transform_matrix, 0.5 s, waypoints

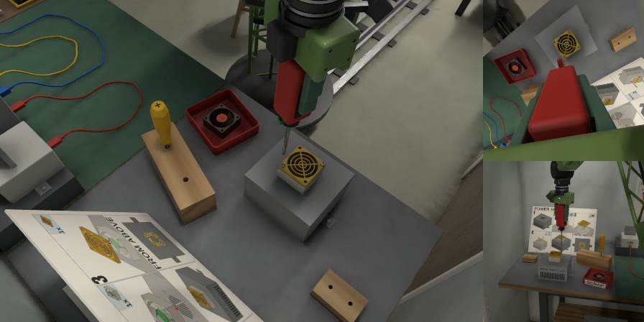R 822 117 1094, -1 2 -100, 71 70 1, 41. Camera 1173 131 1472, -52 -13 -85, -26 96 1
matrix: -0.704 0.710 -0.009 0.822 0.710 0.704 0.017 0.117 0.019 0.006 -1.000 1.094; gripper: 0.041

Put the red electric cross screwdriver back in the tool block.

matrix: -0.704 0.710 -0.014 0.864 0.710 0.704 0.010 -0.026 0.017 -0.002 -1.000 1.057; gripper: 0.032
